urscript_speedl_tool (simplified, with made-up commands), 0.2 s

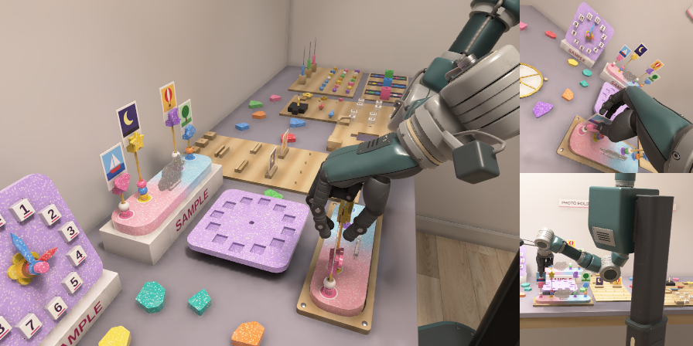R 104 293 347, -9 100 2, -93 -9 37, 13, tips 15 33 124, 24 61 126, 6 61 125, -10 41 65, -22 39 59. Base. Camera 1255, 0 52 86, 100 -1 0

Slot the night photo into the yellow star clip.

speedl(in_tool([-0.001, 0.003, -0.042, 0.00, 0.00, 0.00]), a=5)
rq_move(212)
set_thumb([0.000, 0.000, 0.000])
set_index([-0.005, 0.005, 0.000])
set_middle([0.000, 0.005, 0.000])
set_ring([0.000, -0.005, 0.004])
set_little([0.000, 0.000, 0.000])
set_base([0.000, 0.000, 0.00])
